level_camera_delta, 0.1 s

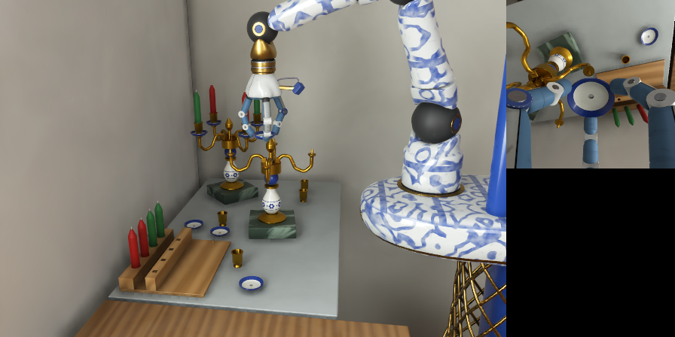R 20 271 1143, 0 100 4, -81 2 -59, 52, tips 0 -33 146, 29 17 146, -30 17 146. Base. Camera 1395, -1 30 95, 100 3 0

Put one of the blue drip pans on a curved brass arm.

R502516501503500500485t500509498i489493497m513493496 B500500500
